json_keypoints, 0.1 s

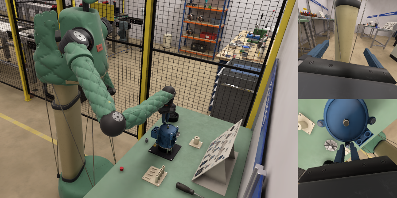R 629 -153 190, 0 0 -100, -82 -57 0, 18. L -27 354 -4, -38 -92 4, -92 37 -10, 110. Base. Camera 656 -1449 1036, -10 88 -47, 99 15 7
{"right": {"points": [629.0, -152.9, 310.0, 644.8, -142.6, 189.9, 613.6, -164.0, 190.0]}, "left": {"points": [18.4, 464.7, -8.4, -87.0, 378.1, -10.8, 32.8, 329.5, 2.8]}, "base": [0.0, 0.0, 0.000]}

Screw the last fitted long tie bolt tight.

{"right": {"points": [628.9, -152.7, 310.2, 637.7, -135.9, 190.2, 620.5, -170.2, 190.3]}, "left": {"points": [18.3, 464.7, -8.3, -87.1, 378.1, -10.8, 32.7, 329.4, 2.8]}}
